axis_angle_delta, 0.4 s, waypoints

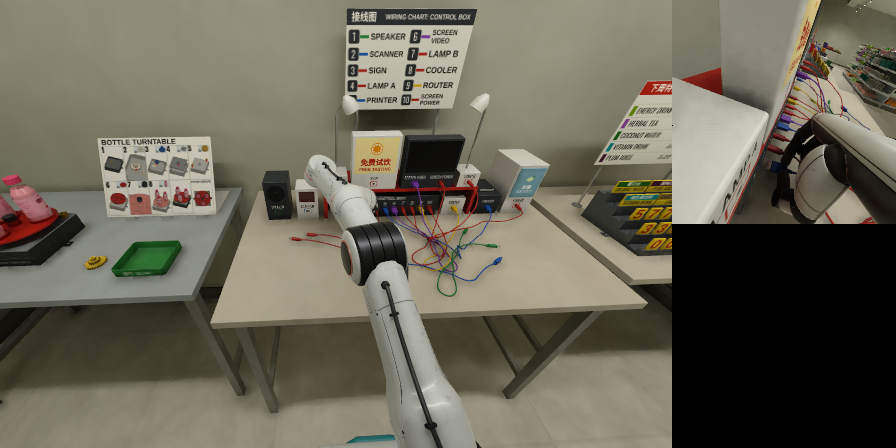R 849 19 35, 30 -4 -95, -6 -100 2, 2, tips 23 50 154, 26 81 158, 9 65 88, -14 61 79, -32 60 72. Base. Head -3 37. Camera 29 152 622, 80 -4 -60, -5 -100 0

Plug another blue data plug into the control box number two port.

position: -0.2 0.1 0.0; rotation: 0.23 0.91 0.34 0.9; gripper: 0.0; thumb: 0.3 0.9 -0.3; index: 0.2 -1.0 -0.5; middle: 0.0 -0.1 0.0; ring: 0.0 0.0 0.0; little: 0.1 -0.1 0.1
base: 0.0 0.0 0.0
